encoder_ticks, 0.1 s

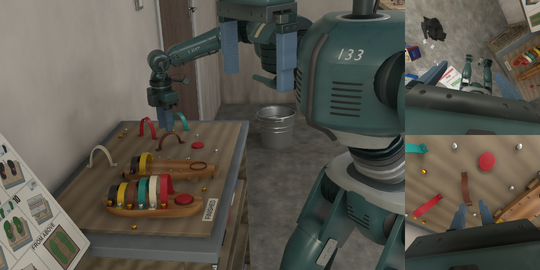R joints 84 117 -98 102 -90 76 -23, 201 -609 91, 0 0 -100, -13 99 0, 29. L joints 149 31 -116 91 -42 98 -128, 390 146 444, 0 0 -100, 0 -100 0, 110. Torso joints 366. Base. Camera 745 638 605, -44 -81 -38, -86 50 -7
3004,3384,930,3211,1024,2915,1788,29,3742,2397,727,3087,1575,3168,597,110,366,0,0,2048

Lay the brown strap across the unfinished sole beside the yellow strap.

2999,3394,906,3184,1029,2886,1801,29,3742,2397,727,3087,1575,3169,597,110,366,0,0,2048
